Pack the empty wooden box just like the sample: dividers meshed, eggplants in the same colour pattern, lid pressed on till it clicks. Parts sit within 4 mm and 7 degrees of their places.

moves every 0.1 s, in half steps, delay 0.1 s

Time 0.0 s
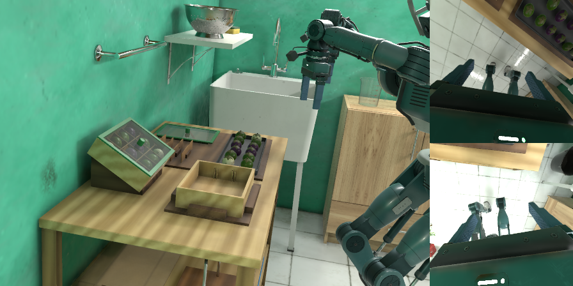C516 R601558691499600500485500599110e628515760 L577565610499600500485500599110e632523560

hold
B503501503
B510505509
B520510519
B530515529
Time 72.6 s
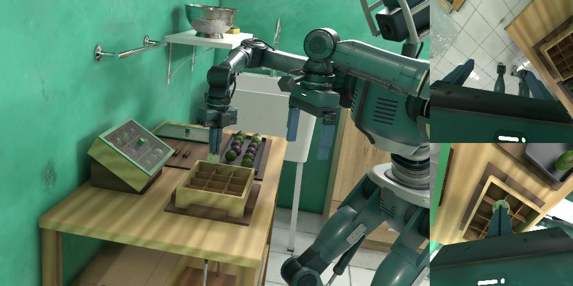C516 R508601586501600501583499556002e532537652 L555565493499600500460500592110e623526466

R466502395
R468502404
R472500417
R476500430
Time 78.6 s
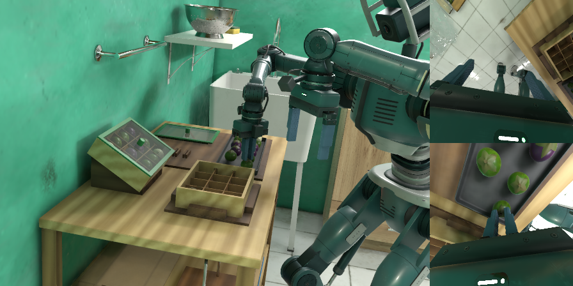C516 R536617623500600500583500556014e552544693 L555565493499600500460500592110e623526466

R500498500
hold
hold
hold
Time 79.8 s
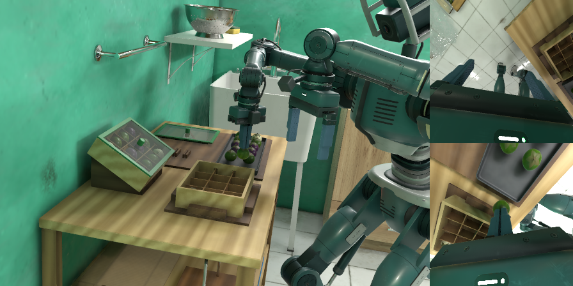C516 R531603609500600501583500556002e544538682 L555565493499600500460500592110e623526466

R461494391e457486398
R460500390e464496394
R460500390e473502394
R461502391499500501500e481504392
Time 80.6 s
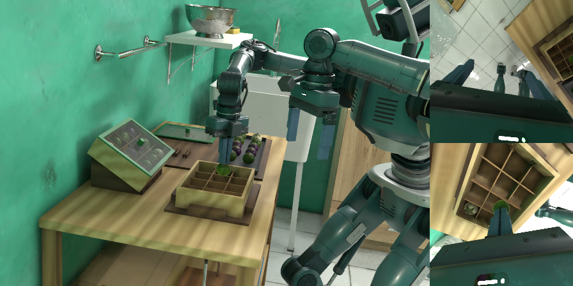C516 R514601561501600501583499556002e531536635 L555565493499600500460500592110e623526466

R469532420497500503500
R480548453
R491560484
R496556501
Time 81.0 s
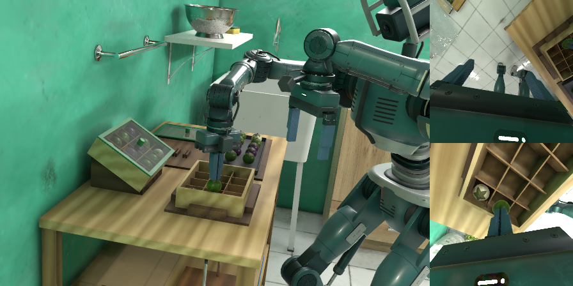C516 R509608546500600500583500556002e534541616 L555565493499600500460500592110e623526466

R497540503
R499522501
hold
hold
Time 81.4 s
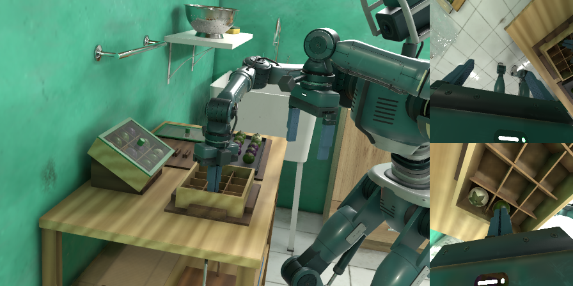C516 R509616547500600499583501556002e534546616 L555565493499600500460500592110e623526466

hold
R500500500500500500512
hold
hold
hold
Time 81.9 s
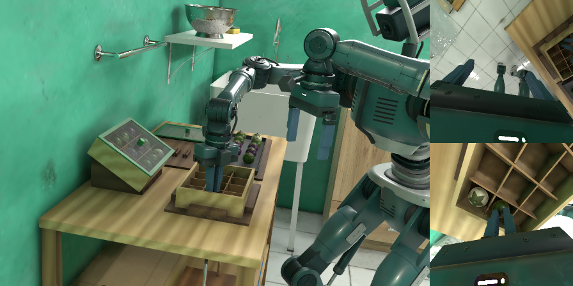C516 R509616547500600499583501556014e534546616 L555565493499600500460500592110e623526466

R501488504
R502466511
R504460534
R509472568
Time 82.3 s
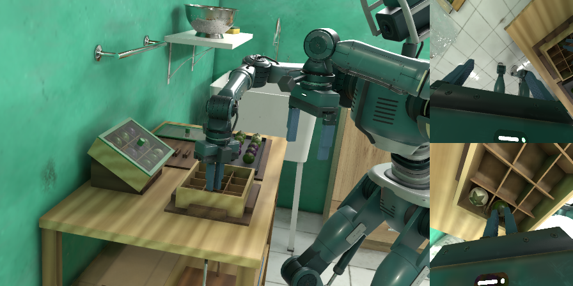C516 R509612548500600499583501556014e534544617 L555565493499600500460500592110e623526466

R512488598501500499500
R516496611
R517500612
R517502612
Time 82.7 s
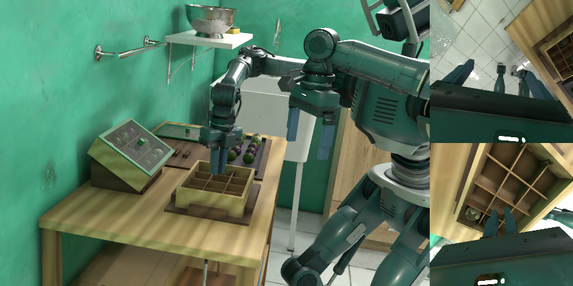C516 R511609563500600499583501556014e531540637 L555565493499600500460500592110e623526466

R517502615e516488611
R517502615
R516502614
R516502614
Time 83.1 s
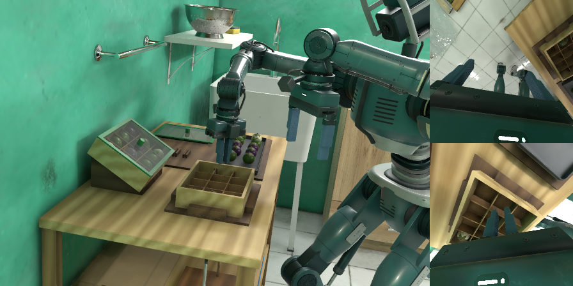C516 R515609586499600499583501556014e534538660 L555565493499600500460500592110e623526466

R516502611
R517502612
R516502611
R516500605
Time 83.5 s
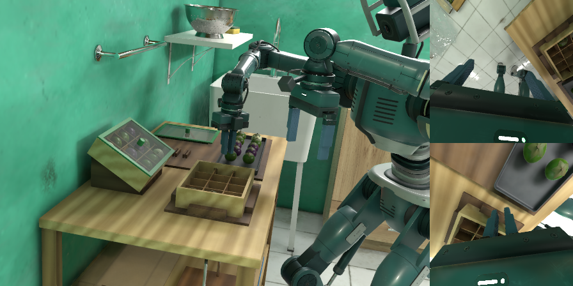C516 R519609613500600499583501556014e544540682 L555565493499600500460500592110e623526466

R514500594
R511502580
R510502567
R508500553
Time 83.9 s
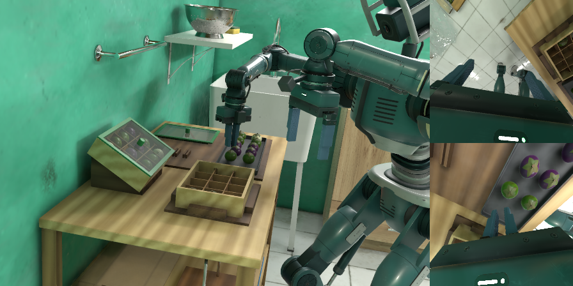C516 R522610631500600499583501556014e557544698 L555565493499600500460500592110e623526466

R504500534
hold
hold
hold
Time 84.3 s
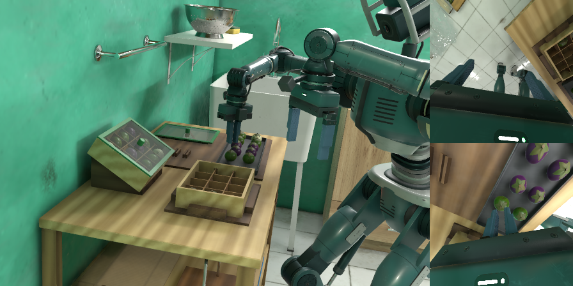C516 R524610641500600499583501556014e564545703 L555565493499600500460500592110e623526466

hold
R501518501
R500534503
R500538503
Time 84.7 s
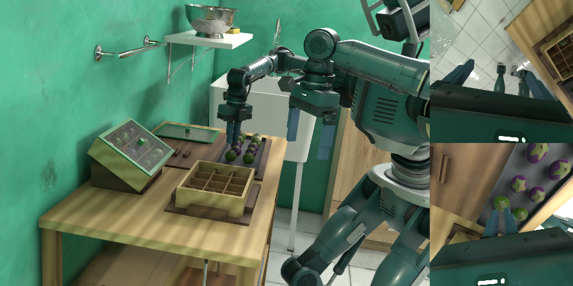C516 R524611641500600500583500556014e563546703 L555565493499600500460500592110e623526466

R500530500
R501518499
hold
hold
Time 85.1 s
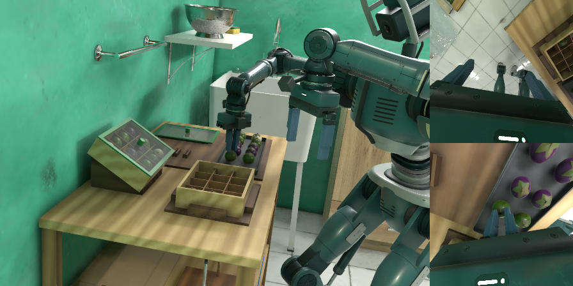C516 R524617641500600500583500556014e563547702 L555565493499600500460500592110e623526466

R500500500
R500500500500500500486
hold
R500498500
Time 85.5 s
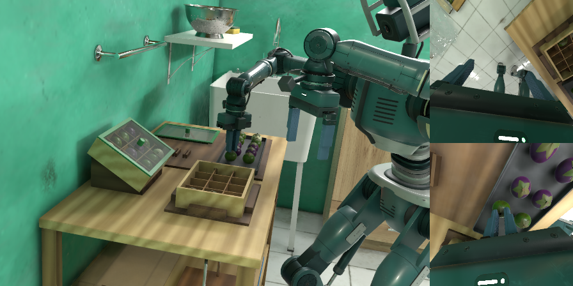C516 R524617641500600500583500556008e563547702 L555565493499600500460500592110e623526466

hold
hold
hold
R499496499
R499478496
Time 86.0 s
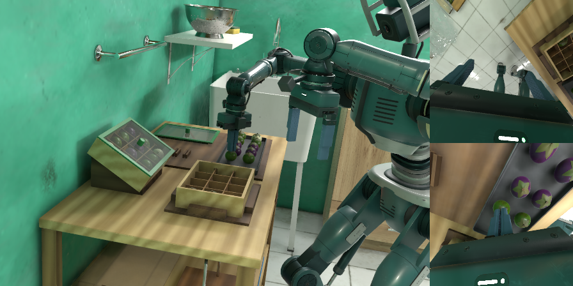C516 R524617641500600500583500556002e563546702 L555565493499600500460500592110e623526466

R499460487
R500454459e474480478
R501458428e451470459
R503464407
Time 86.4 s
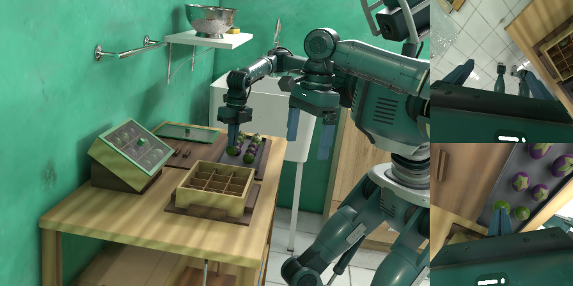C516 R524612639500600500583500556002e561545701 L555565493499600500460500592110e623526466

R504470401
R502472397500500500500
R502476394
R502484394
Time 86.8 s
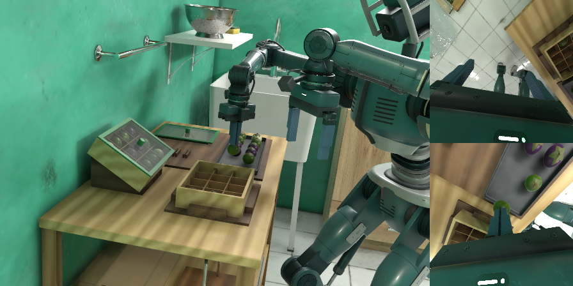C516 R524604620500600500583500556002e547539686 L555565493499600500460500592110e623526466

R502490394e452482408
R504496395e460482404
R502498394
R502500394
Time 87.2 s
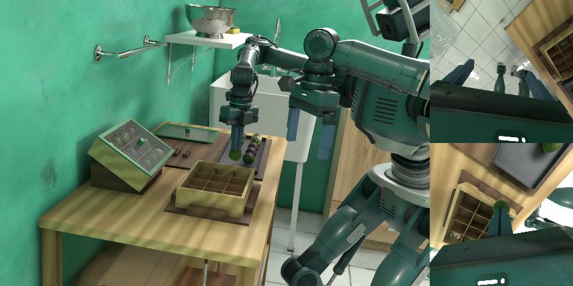C516 R524601597500600501583500556002e536535667 L555565493499600500460500592110e623526466

R502500394
R502502394
R502504397
R502520414
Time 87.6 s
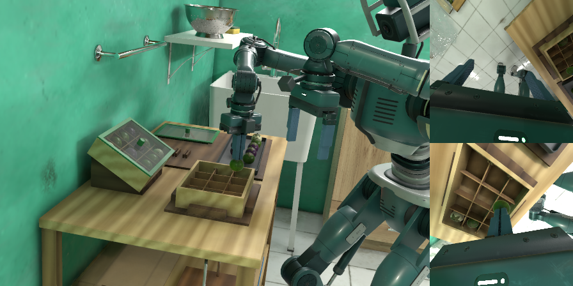C516 R525601572500600501583499556002e532535645 L555565493499600500460500592110e623526466

R502538435e501516434
R501552466
R499554490
R499548501
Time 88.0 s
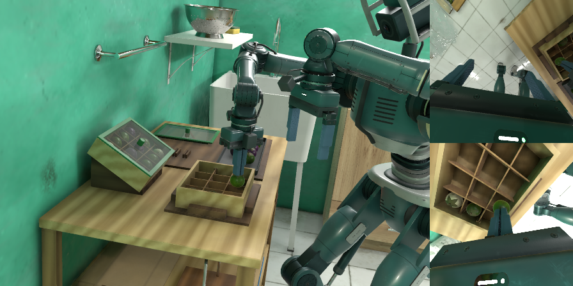C516 R525608558500600501583499556002e531538630 L555565493499600500460500592110e623526466

R499536501
R500520500
hold
hold
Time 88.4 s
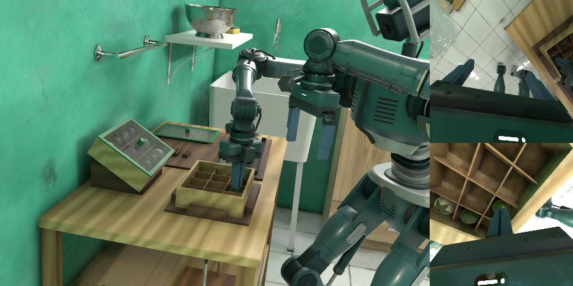C516 R525616558500600500583500556002e531542629 L555565493499600500460500592110e623526466

R500498500500500500512
hold
hold
hold
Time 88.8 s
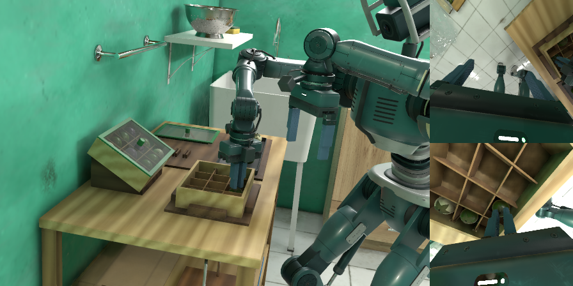C516 R525616558500600500583500556011e531542629 L555565493499600500460500592110e623526466

R501496501
R501478507
R502462517
R507464551
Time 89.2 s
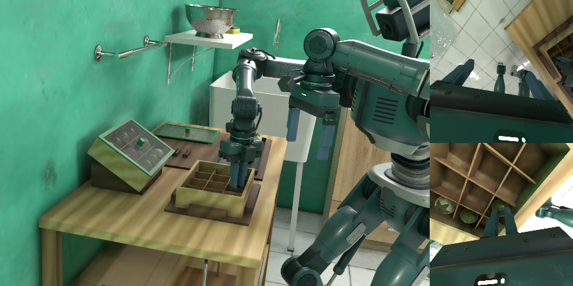C516 R525614558500600500583500556014e531541630 L555565493499600500460500592110e623526466

R513480584
R516494605
R517500610
R519502611501502499500e519496605
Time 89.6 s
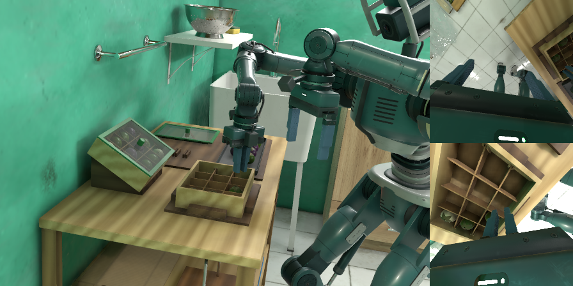C516 R527609573500600500583501556014e531538646 L555565493499600500460500592110e623526466

R519502611e527494603
R519502611
R519502614
R517502612
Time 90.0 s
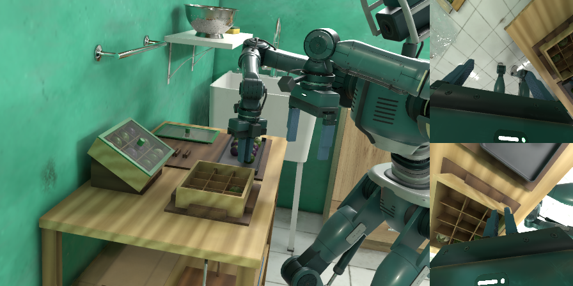C516 R532609597500600500583500555014e537537669 L555565493499600500460500592110e623526466

R517502610
R516502605
R515502598
R515502587
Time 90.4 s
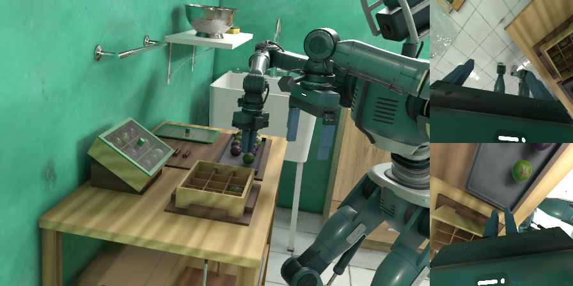C516 R535609619500600500583500556014e551541691 L555565493499600500460500592110e623526466

R513502573
R509502557
R507500543
R503500524
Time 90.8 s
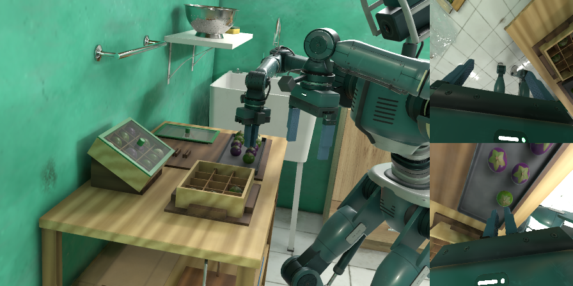C516 R538610635500600500583500556014e565546704 L555565493499600500460500592110e623526466

hold
hold
hold
R500516500
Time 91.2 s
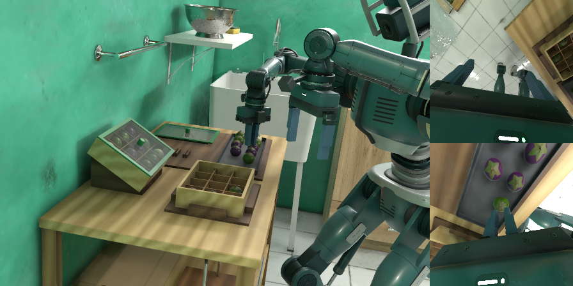C516 R539610638500600500583500556014e568546706 L555565493499600500460500592110e623526466

R499534499
R499538499
R500530500
R501518501
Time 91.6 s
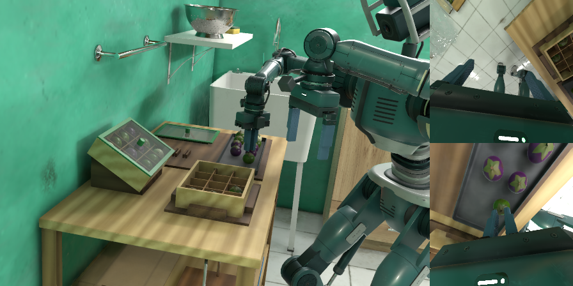C516 R539615638500600501583500556014e567547705 L555565493499600500460500592110e623526466

hold
hold
R500500500500500500486
R500498500
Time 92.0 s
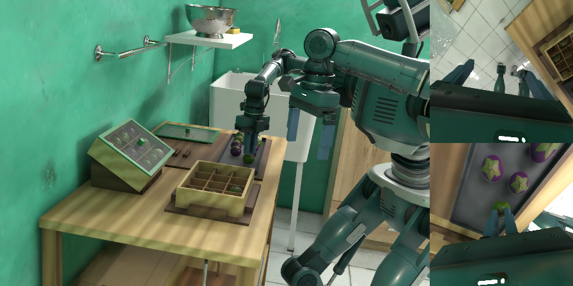C516 R539617638500600500583500555014e567547705 L555565493499600500460500592110e623526466

hold
hold
hold
R499496499
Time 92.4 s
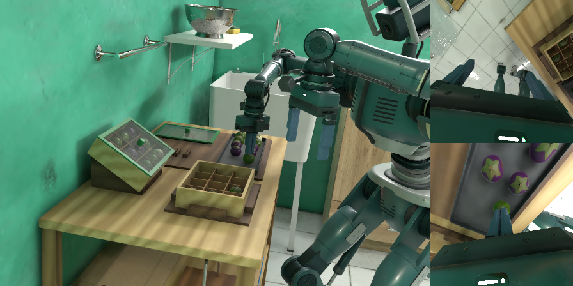C516 R539617638500600500583500556002e567547705 L555565493499600500460500592110e623526466

R497478494
R493458487
R480452461
R464458435e433466448
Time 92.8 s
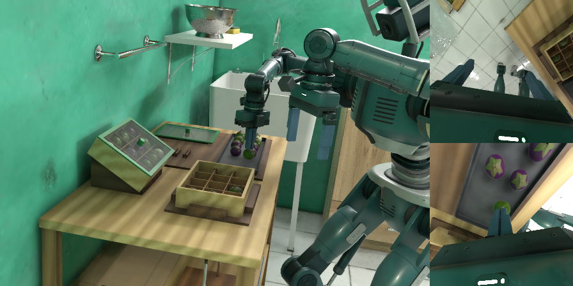C516 R538613637500600500583500555002e566546705 L555565493499600500460500592110e623526466

R454466415
R451470409
R452474408
R451476406
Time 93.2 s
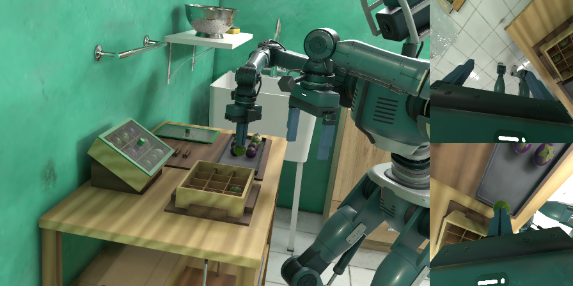C516 R528604619500600501583499556002e551539691 L555565493499600500460500592110e623526466

R450482405e445476409
R450490405e454480409
R448496403499498501500e458490402
R450500405e467494405
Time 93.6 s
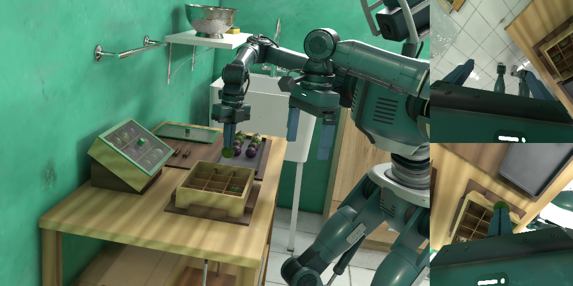C516 R519601601501600501583499555002e538534671 L555565493499600500460500592110e623526466

R448500406
R447500405499500501500
R448502403
R451506409
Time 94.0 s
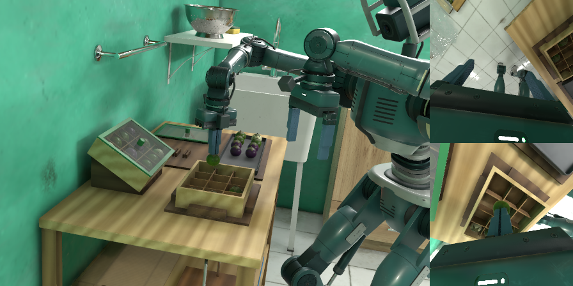C516 R508601581501600500583499556002e532534650 L555565493499600500460500592110e623526466

R458520422
R467538441
R480552467
R490556490499500501500
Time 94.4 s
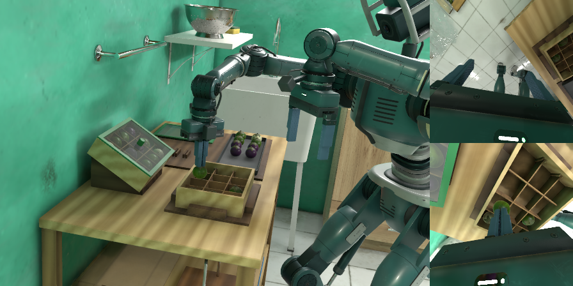C516 R498606563501600500583499556002e531539630 L555565493499600500460500592110e623526466

R497550503
R500536503
R501520501
hold
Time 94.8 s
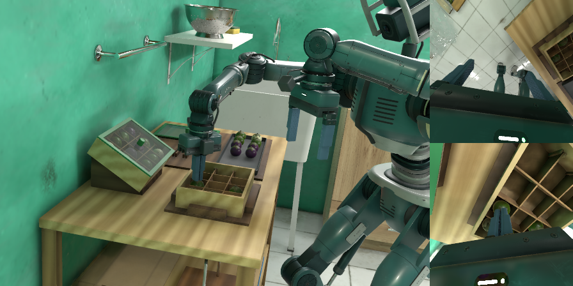C516 R498615563500600500583500556002e531545628 L555565493499600500460500592110e623526466

hold
hold
R500500500500500500512
hold
hold
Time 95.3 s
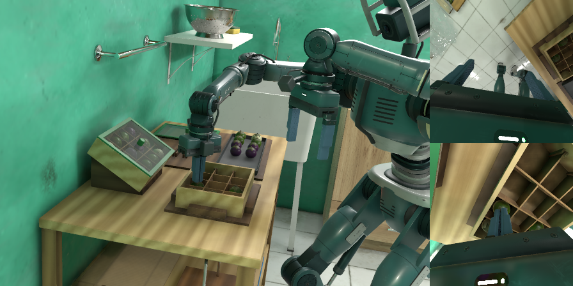C516 R498616563500600500583500556002e531545628 L555565493499600500460500592110e623526466

hold
R501488504
R502466511
R510458534
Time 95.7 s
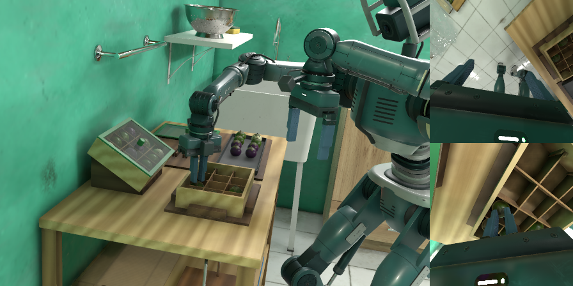C516 R498615563500600500583500556014e531545628 L555565493499600500460500592110e623526466

R522472567
R529488596e502472605
R533498609e509480612
R536500612
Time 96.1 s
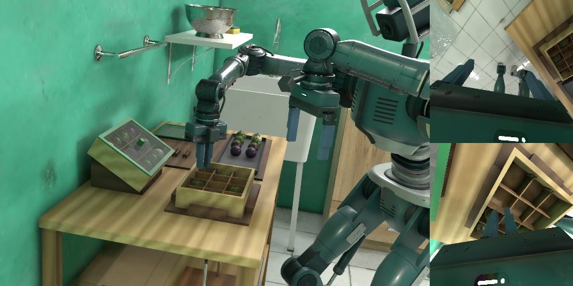C516 R502609576500600499583500556014e531539643 L555565493499600500460500592110e623526466

R534502610
R536502612
R536502612
R536502612
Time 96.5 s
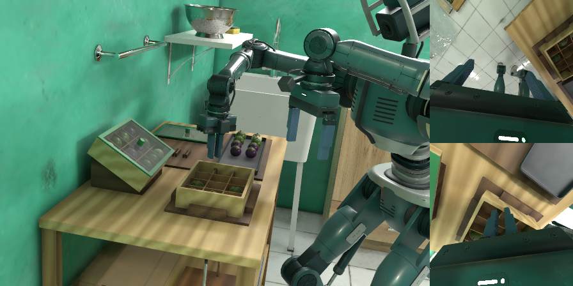C516 R509609599500600499583501556014e536538667 L555565493499600500460500592110e623526466

R536502612
R536502612
R534502610503500500500
R533502609
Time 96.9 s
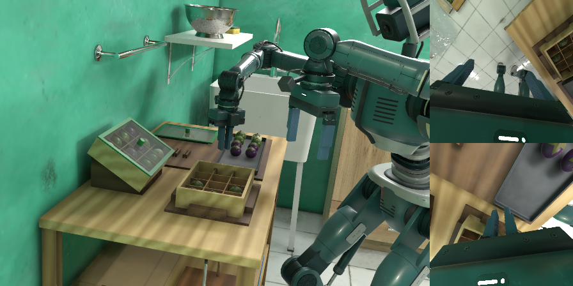C516 R517609622500600499583501556014e548541689 L555565493499600500460500592110e623526466

R532502602
R531502594
R525502580
R520502566
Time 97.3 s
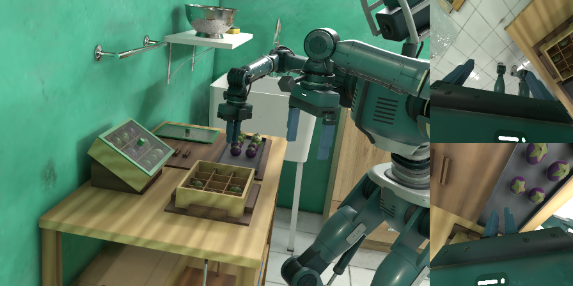C516 R523610641499600500583501556014e566546705 L555565493499600500460500592110e623526466

R515500551
R510500534
R505500514
hold
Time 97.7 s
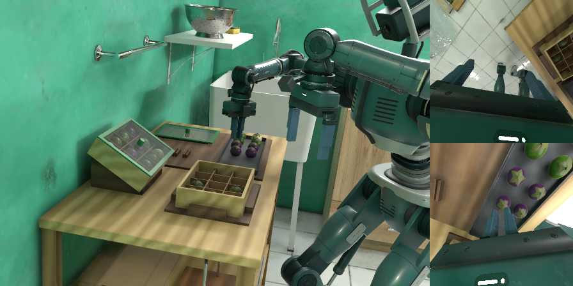C516 R528610654499600500583500556014e577549710 L555565493499600500460500592110e623526466

R500500500
hold
R500510500
R503526500
R503536500
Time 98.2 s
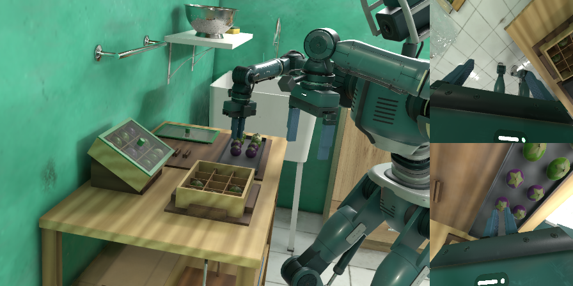C516 R528610655500600500583500556014e577549711 L555565493499600500460500592110e623526466

R501534501
R500524500
R499512499
hold
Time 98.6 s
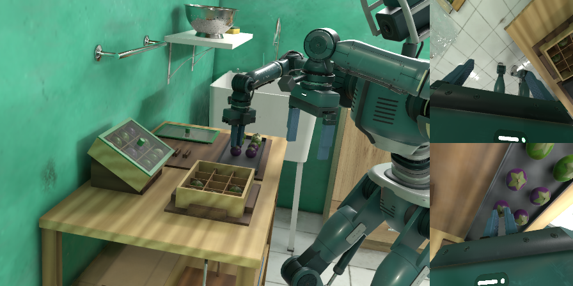C516 R528617655500600500583500556014e577549710 L555565493499600500460500592110e623526466

hold
R500500500500500500486
R500498500
hold
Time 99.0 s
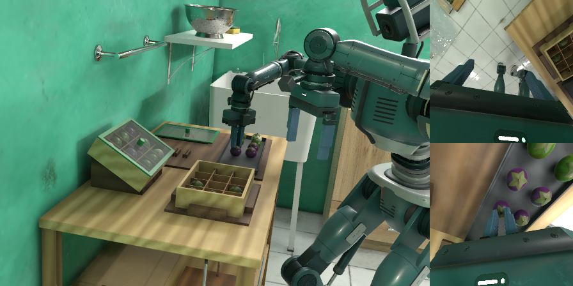C516 R528617655500600500583500556011e576549710 L555565493499600500460500592110e623526466

hold
hold
R500496500
R500478494
R499458484
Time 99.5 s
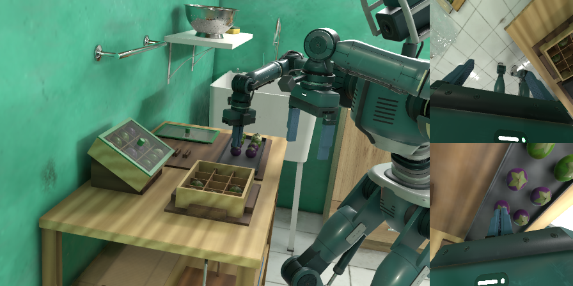C516 R528617655500600500583500556002e576549710 L555565493499600500460500592110e623526466

R497454453
R496464422
R495474401e418470450
R494478394e416464442
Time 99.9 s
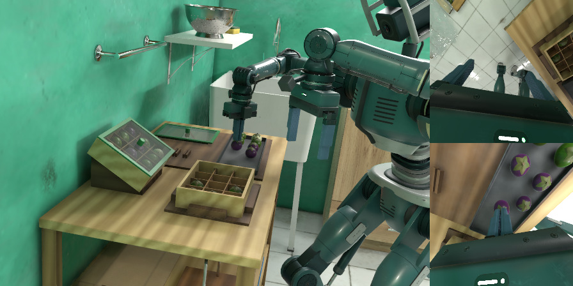C516 R528609646499600501583500556002e570547707 L555565493499600500460500592110e623526466

R494478391e416460430
R495478392
R494478391
R494482391
